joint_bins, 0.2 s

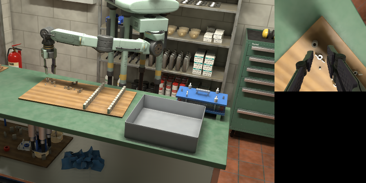R joints 77 100 94 60 79 92 37, 39 -624 88, 0 1 -100, -12 99 1, 31. Torso joints 602. Base. Camera 1988 -1041 870, -80 43 -42, 45 89 7

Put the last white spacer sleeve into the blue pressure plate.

136 124 131 116 131 126 136 65 128 128 128 128
